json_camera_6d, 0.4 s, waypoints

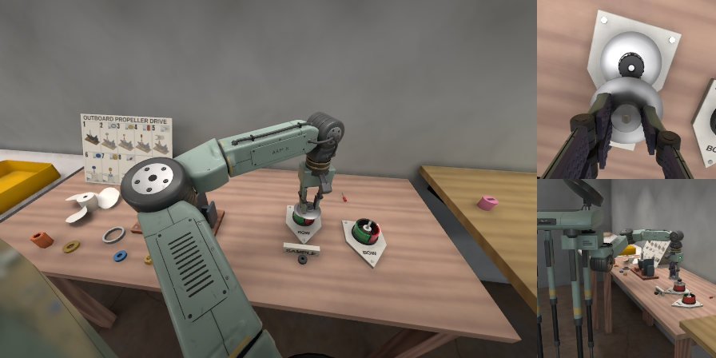R 128 79 609, -1 79 61, 99 -7 11, 29. Base. Camera 561, 0 -79 -61
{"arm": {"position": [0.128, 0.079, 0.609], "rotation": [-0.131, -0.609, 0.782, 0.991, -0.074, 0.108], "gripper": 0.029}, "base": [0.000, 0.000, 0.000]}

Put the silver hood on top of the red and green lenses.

{"arm": {"position": [0.293, 0.095, 0.589], "rotation": [-0.131, -0.609, 0.782, 0.991, -0.079, 0.105], "gripper": 0.024}, "base": [0.000, 0.000, 0.000]}
